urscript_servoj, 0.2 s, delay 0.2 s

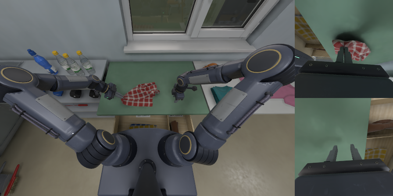R joints 9 32 11 116 -43 40 -55, 405 -211 831, 0 0 -100, -100 0 0, 40. L joints 39 39 24 107 3 43 -111, 422 201 830, 0 -61 -79, 100 0 0, 2. Torso joints 484. Base. Head 0 60. Camera 39 1 1481, 50 0 -87, 0 -100 0
servoj([0.1655, 0.5635, 0.1946, 2.0298, -0.7435, 0.7020, -0.9582]) # right
rq_move(162) # right
servoj([0.6814, 0.6765, 0.4183, 1.8714, 0.0506, 0.7425, -1.9423]) # left
rq_move(249) # left
set_torso([0.484])
set_base([0.000, 0.000, 0.0000])
set_head([0.0003, 1.0504])

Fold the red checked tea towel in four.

servoj([0.7609, 0.7558, 0.4177, 1.8221, 0.0419, 0.7604, -2.0334]) # left
rq_move(250) # left
